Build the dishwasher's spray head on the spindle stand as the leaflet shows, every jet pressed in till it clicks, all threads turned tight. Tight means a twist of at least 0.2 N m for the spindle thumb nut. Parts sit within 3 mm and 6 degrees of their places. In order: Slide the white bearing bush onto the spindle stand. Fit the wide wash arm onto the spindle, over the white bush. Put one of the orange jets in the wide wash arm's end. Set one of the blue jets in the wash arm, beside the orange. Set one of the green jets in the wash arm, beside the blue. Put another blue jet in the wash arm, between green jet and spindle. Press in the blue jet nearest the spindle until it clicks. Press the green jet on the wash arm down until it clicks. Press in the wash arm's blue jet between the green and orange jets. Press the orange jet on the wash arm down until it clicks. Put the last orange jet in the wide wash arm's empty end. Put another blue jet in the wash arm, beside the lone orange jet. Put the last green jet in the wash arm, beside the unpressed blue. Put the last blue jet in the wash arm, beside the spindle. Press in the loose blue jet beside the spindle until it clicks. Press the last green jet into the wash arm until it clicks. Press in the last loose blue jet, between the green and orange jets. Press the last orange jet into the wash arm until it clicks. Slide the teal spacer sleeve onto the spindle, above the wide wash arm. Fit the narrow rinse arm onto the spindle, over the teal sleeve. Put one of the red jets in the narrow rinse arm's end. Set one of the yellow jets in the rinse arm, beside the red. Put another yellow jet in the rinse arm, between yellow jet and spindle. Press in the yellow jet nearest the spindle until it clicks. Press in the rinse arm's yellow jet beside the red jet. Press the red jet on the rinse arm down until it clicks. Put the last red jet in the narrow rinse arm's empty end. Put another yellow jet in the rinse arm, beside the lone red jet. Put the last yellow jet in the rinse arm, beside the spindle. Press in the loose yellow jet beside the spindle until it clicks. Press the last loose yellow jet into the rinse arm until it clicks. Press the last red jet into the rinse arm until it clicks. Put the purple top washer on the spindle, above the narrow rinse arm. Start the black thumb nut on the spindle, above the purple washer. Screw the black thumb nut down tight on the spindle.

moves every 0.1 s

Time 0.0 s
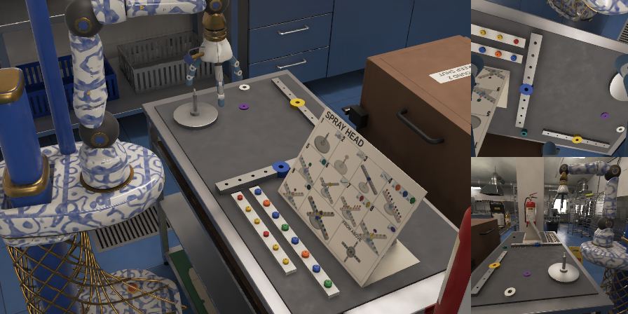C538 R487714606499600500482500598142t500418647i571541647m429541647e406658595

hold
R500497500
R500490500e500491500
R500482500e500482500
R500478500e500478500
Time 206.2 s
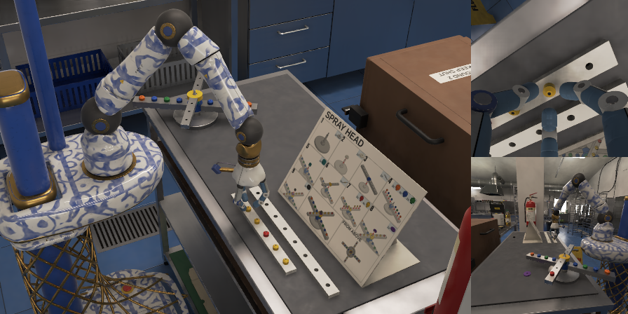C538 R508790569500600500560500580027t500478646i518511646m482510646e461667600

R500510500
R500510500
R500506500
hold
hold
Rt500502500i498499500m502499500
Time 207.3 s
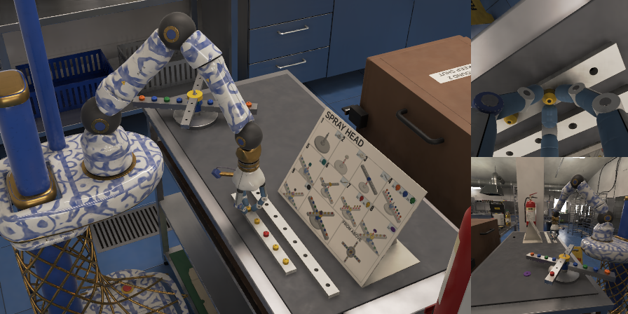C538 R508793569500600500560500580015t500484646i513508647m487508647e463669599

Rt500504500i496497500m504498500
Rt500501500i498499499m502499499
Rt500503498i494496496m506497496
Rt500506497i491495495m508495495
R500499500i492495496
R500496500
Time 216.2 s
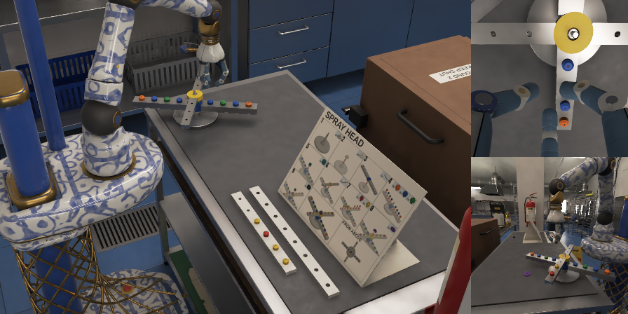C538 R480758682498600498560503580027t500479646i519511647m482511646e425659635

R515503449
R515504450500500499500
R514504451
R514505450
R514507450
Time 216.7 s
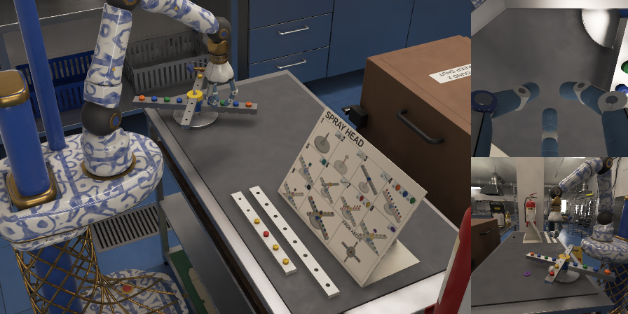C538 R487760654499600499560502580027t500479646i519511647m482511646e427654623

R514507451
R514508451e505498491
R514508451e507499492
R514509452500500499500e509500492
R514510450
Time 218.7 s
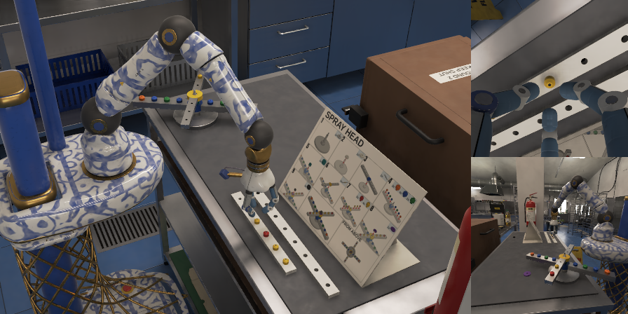C538 R514783556499600500560500580027t500479646i519511647m482511646e463669594

hold
hold
R501508501
R501517502
R500518501
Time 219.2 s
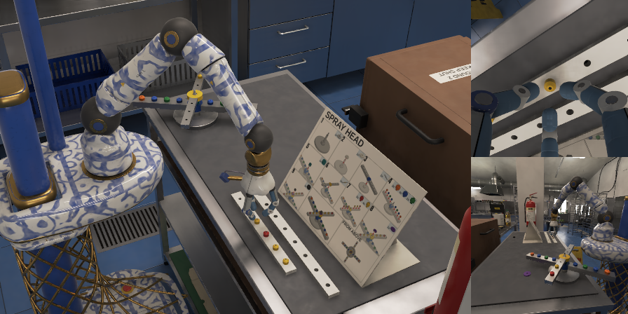C538 R514787556500600500560500580027t500479646i519511647m482511646e465671594

R500514501
R500511501
R500510500
hold
hold
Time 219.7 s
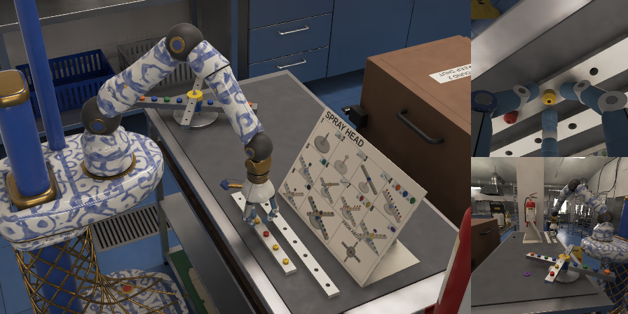C538 R514793556500600500560500580027t500479646i519511647m482511646e468674593

hold
R500500500
hold
R500501500
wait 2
Rt500502500i497499500m502499500
Rt500504500i496498500m504498500
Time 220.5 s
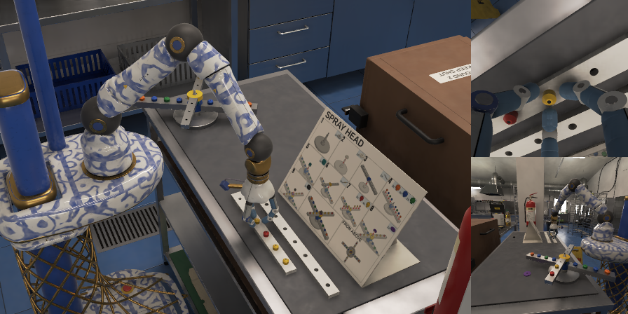C538 R514793556500600500560500580025t500480646i517510647m482511646e468674593

Rt500504500i496498500
Rt500504500i496497500m504497500
Rt500504500i496497500m504497500
Rt500504500i496497500m504497500
Rt500504500i495498500m504497500
Rt500502499i497498498m503498498
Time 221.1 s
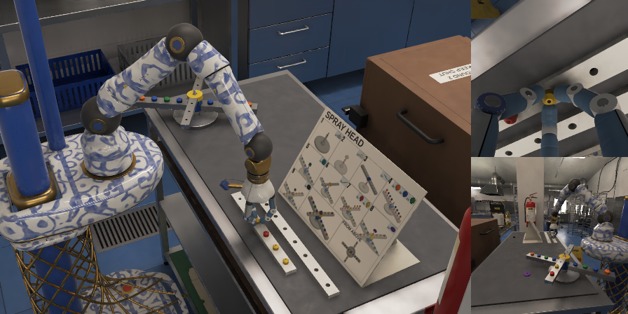C538 R514793556500600500560500580013t500485647i512507647m487507647e468674593

Rt500505497i493496495m507496495
Rt500506496i491495494m509495494
R500499501t500506497i492496496m508496496
R500495501
R499491500
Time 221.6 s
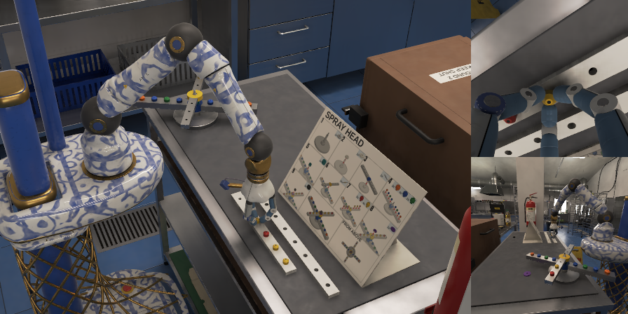C538 R514792556500600500560500580012t500486646i512507646m488507646e467673593

R499486499
R500481500
R500477500
R500478501e491491506
R500486500e495495505
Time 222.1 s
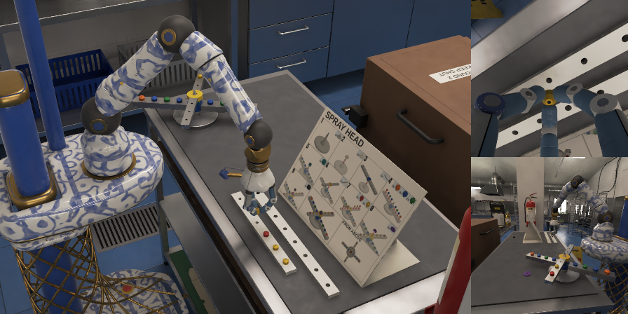C538 R514782556500600500560500580012t500486646i512507646m488507646e462668595

R500495500
hold
hold
R494494519
R488488539
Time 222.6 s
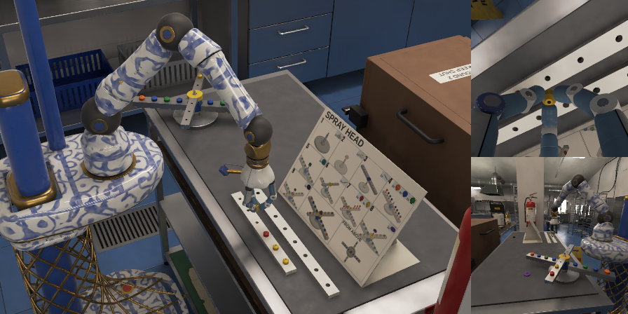C538 R513780559500600500560500580012t500486646i512507646m488507646e460667597

R484486549
R484487550
R483487551
R483487552
R484488551
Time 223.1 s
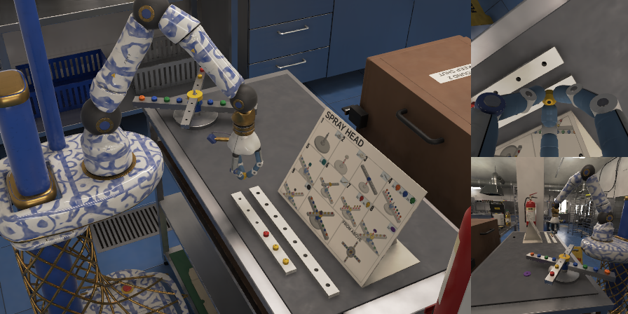C538 R505773586501600499560500580012t500486646i512507646m488507646e445657607

R484489551e475491515
R484490551
R483490552
R483491551
R484492552
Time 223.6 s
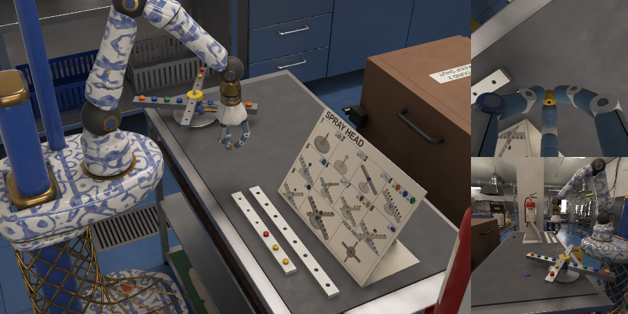C538 R496767614500600499560501580012t500486646i512507646m488507646e432653613

R484493552
R483493552
R484494551
R484494552
R483495553
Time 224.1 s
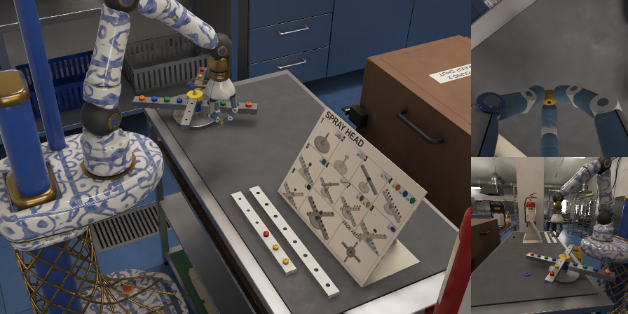C538 R487764642500600499560501580012t500486646i512507646m488507646e426652618

R483496553e494504519
R483497552
R483498553
R484499551
R484500551500500500500
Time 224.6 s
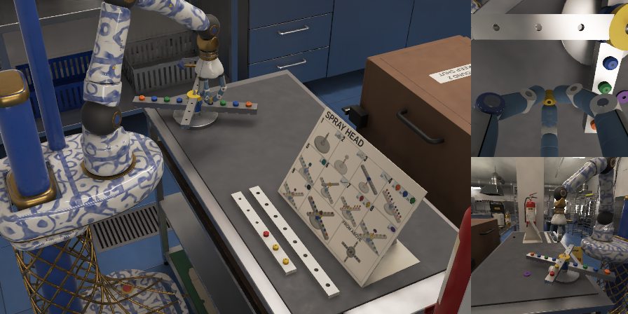C538 R478762671500600498560501580012t500486646i512507646m488507646e424655629

R484501552
R483502553
R483503552i493495496
R484504550e496518528
R486505545e496518527
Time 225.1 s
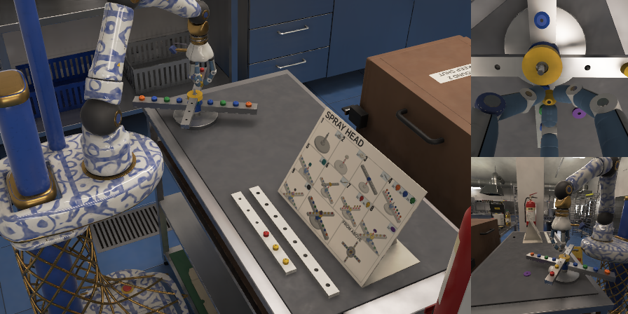C538 R469764699500600498560502580012t500486646i512506646m488507646e422664644

R489505537
R494503520
hold
hold
hold
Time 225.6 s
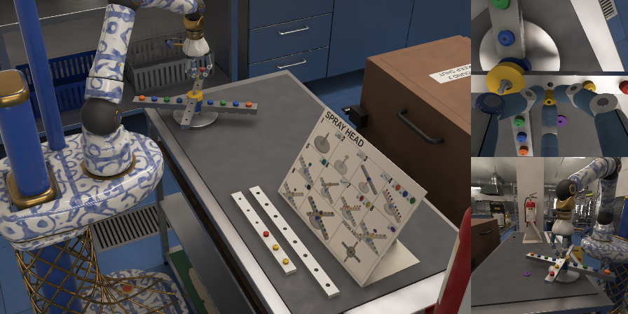C538 R466765709500600498560501580012t500486646i512506646m488507646e422668650

hold
hold
R500503500
R500507501
R500509501
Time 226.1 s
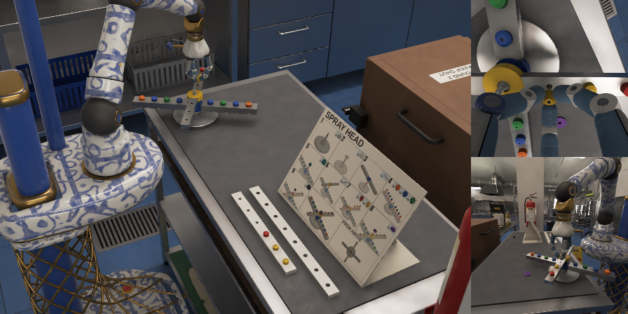C538 R466767709500600498560501580012t500486646i512506646m488507646e422668651

R500507500
R500506499
R500506500
R500506500
R500505500
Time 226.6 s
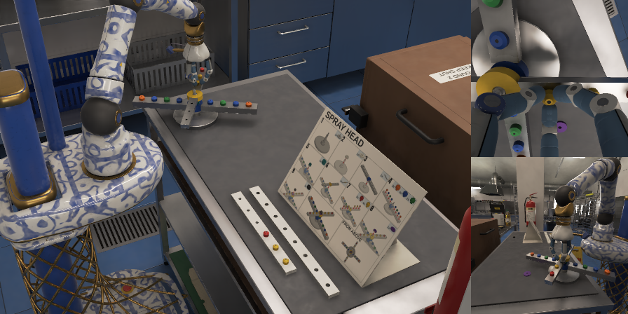C538 R466771709500600498560501580012t500486646i512506646m488507646e422670652

R500503500
hold
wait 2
Rt500503499i496498498m503498498
Rt500499500i499500500m501500500
Ri501500500m499501500
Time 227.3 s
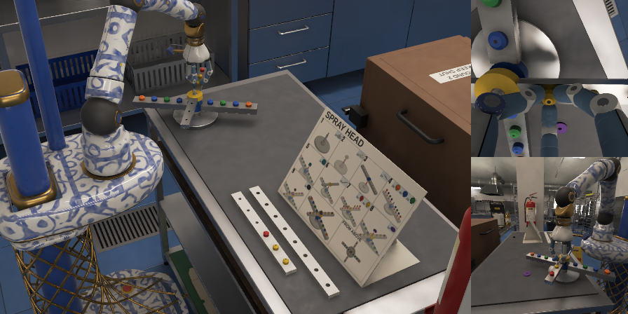C538 R466771709500600498560501580013t500485646i512507646m487507646e423670652

Rt500498500i502501500m499501500
Rt500498500m498501500
Rt500497500i502502500m498501500
Rt500496500i505503500m496502500
Rm496502500
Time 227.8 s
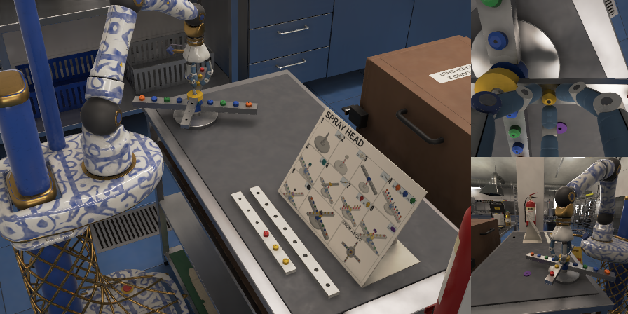C538 R466771709500600498560501580020t500481646i515508646m485509646e423670652

Rt500498500i503502500
Rt500499500
R500496499t500499500
R500489499
R500481500
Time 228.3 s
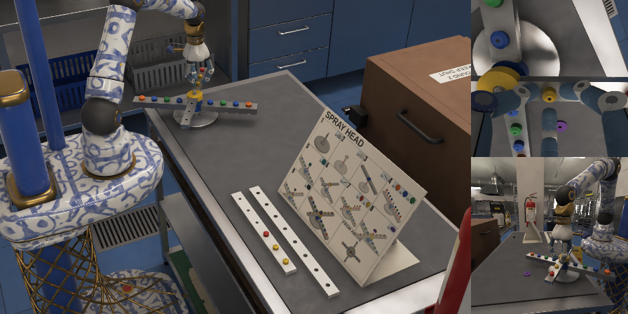C538 R466769709500600499560501580026t500479646i518510646m482510646e422669651

R500475500
R500477500
R500488499
hold
hold
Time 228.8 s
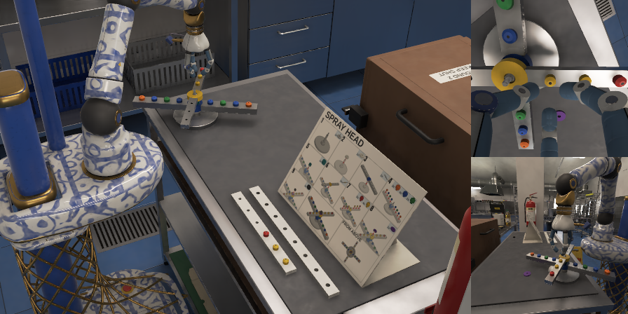C538 R466761709500600499560501580026t500479646i518510646m482510646e422667649

Rt500502500i498499500m502499500
Rt500504500i496498500m504498500
Rt500504500i496498500
Rt500504500i496498500m504498500
Rt500504500i496498500m504498500
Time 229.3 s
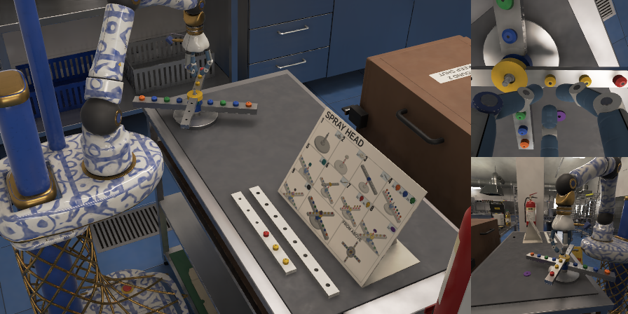C538 R466761709500600498560501580017t500484646i514508647m486508647e422667649

Rt500504500i496498500m504498500
Rt500504500i496497500m504498500
Rt500504500i496497500m504497500
Rt500504500i495497500m504497500
Rt500504500i495498500m505497500
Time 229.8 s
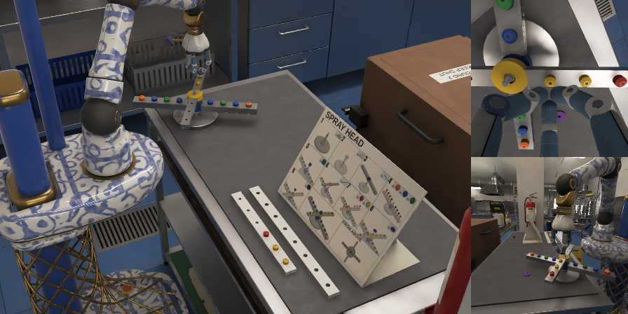C538 R466761709500600498560501580003t500490646i508504647m492505647e422667649

Rt500504500i495498500m505498500
Rt500505500m504498499
R500502500t500501499i497498498
R500511501t500504498i493496496m507496496
R500521501
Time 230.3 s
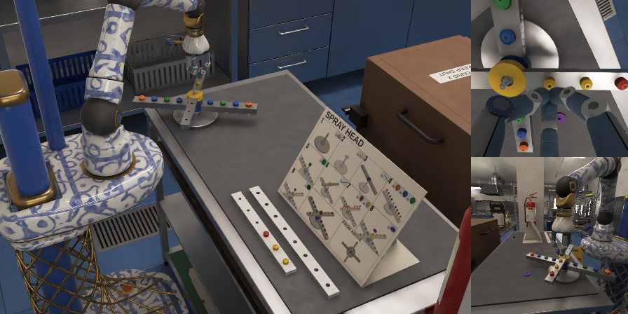C538 R466764709500600498560501580000t500492647i506503647m494503647e422667649

R500522501t500505498
R500516502
R500512502
R501511502t500506498i491495496m508495496
R500508501t500505498i492496496m507496496
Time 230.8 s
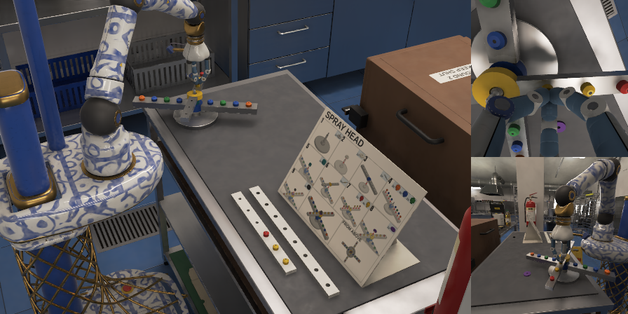C538 R466771710500600499560501580000t500492647i506503648m494503647e423670652

R500508501i492495496m508495496
Rt500506497i491495495m509495495
hold
R500505501
R500495499
R500485500t500507497
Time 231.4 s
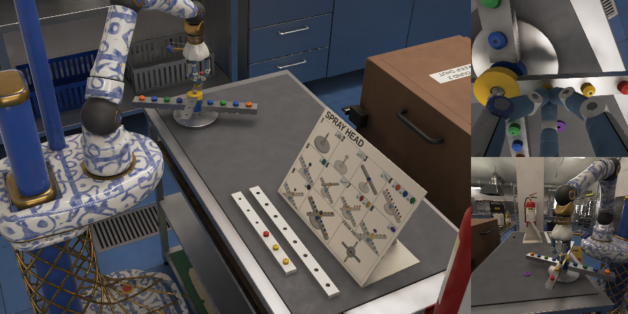C538 R466769710500600498560501580000t500492647i506503648m494503647e423670652

R502483514i490495494m510495495
R503490528t500508496i489494493m511494494
R504503530
R503511522
R501513512e501514512
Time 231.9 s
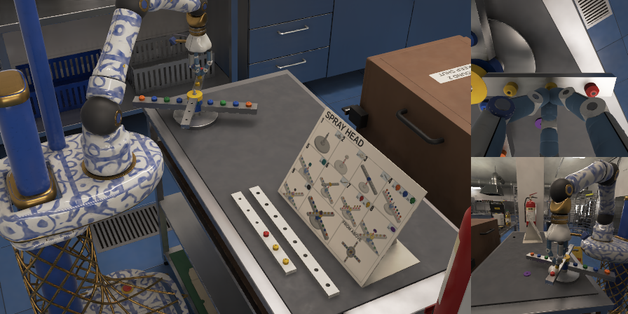C538 R468768721500600498560502580000t500493647i506503647m494503647e425677658

R500513506e499509508
R500515503t500505498i493496496m507496496
R501513501t500507496i490495494m510495494
R501510501t500506497i491495495m509495495
hold
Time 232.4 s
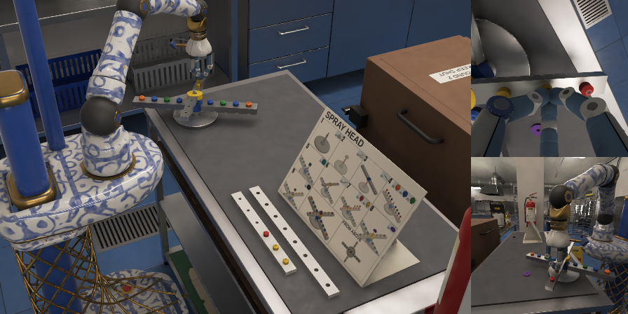C538 R468773722500600498560501580000t500492647i506503647m494503647e425680661

hold
R500507501
R500505501
R500495499
R500484499
R501479507
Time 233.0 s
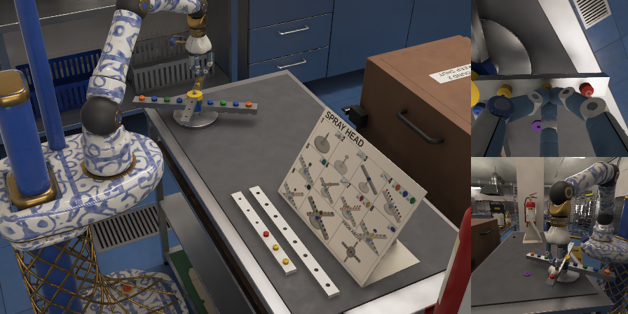C538 R468769723500600498560501580000t500492647i506503647m494503647e425678659

R502482518t500508496i489494494m511495494
R504494527
R504505529
R502512520
R501515509
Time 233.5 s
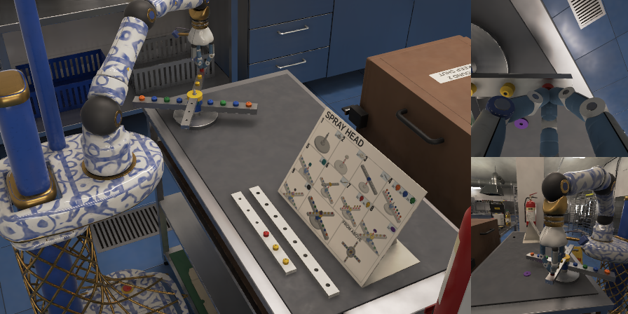C538 R469769734500600498560502580000t500492647i506503648m494503647e428689666

R500515502t500505498i493496496m507496496
R500515501t500504498i494497496m506497496
R500514502m506497497
R501513502t500504498
R501511502t500506497i491495495m509495495
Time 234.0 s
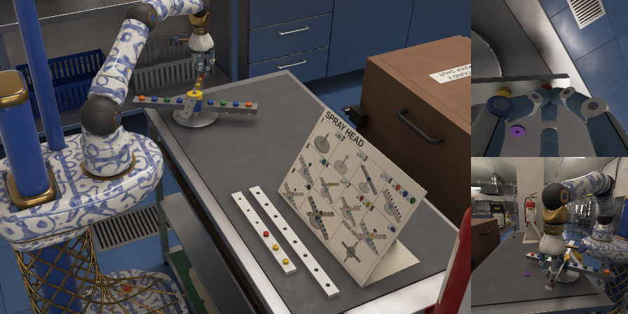C538 R469775735500600498560501580000t500492646i506503647m494503647e429692668

hold
Rt500507497
R500506502i491495495
R500505502
R500497501
R500489499
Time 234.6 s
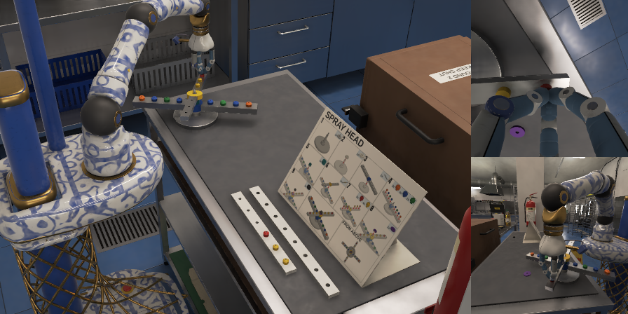C538 R469774735500600498560502580000t500492647i506503647m494503647e429692667

R500483498
R500479497i490495495m510495495
R500474496t500508497i489494494m511494494
R500470495t500507497i490495495m509495495
R499466490i490494494m510495494
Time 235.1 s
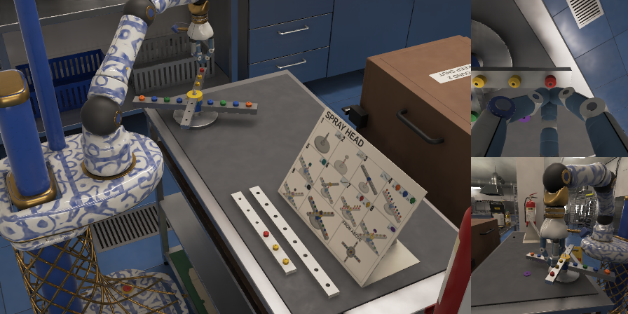C538 R469761733500600499560501580000t500493647i506503648m494503647e428686664

R498466487t500508496i489494493m511494494
R498478490
hold
R500500500
Rt500505498i492496496m508496496
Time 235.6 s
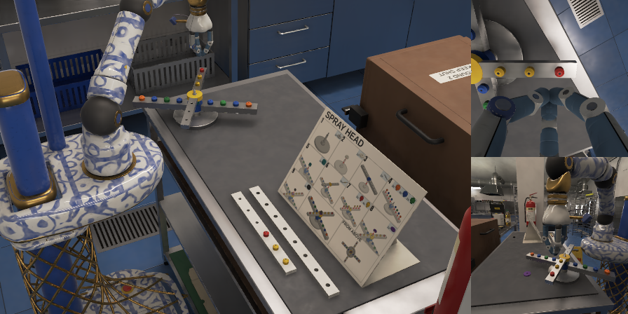C538 R468753730500600499560501580000t500493647i506503648m494503648e427680660

R501499496t500504498i494497497m506497497
R506500480t500499498i499499497m501499497e495485489
R511500461t500492499i507504498m493504498e493473478
R514499450t500487500i512507499m488507499
R515500447i512507500m488507500
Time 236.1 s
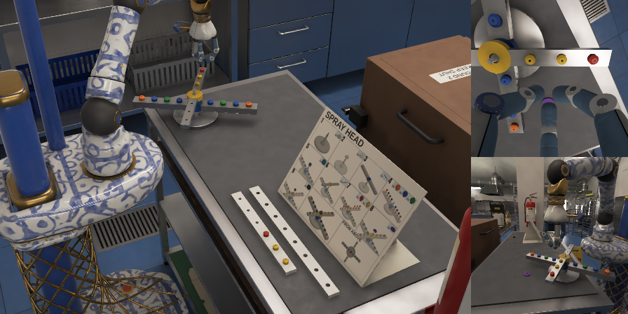C538 R473753713500600499560501580016t500482647i513507646m486507646e425671652

R515501447i508505501m493505501
R515502447t500498500
R514502447i501501500
R515503447
R515503446
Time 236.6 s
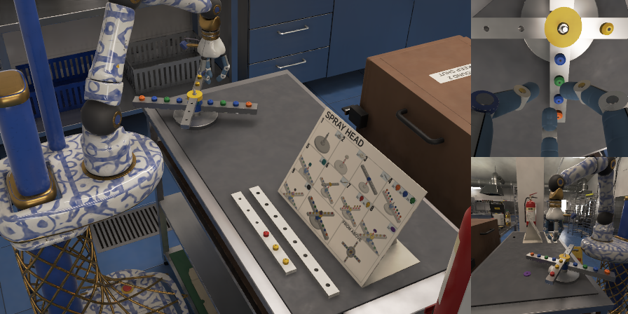C538 R481755684500600499560500580027t500479647i519511646m482511647e425659636

R515504447
R515505447
R515505448
R515505447
R514506448e502495485
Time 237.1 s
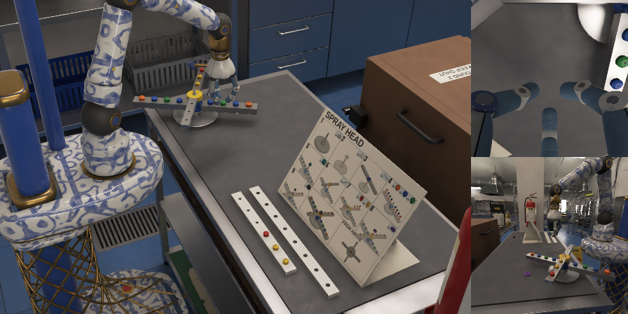C538 R489757655500600499560500580027t500479647i519511646m482511647e426654623

R515506448500500500500e503496487
R515507448
R515507448
R515508447
R514509448
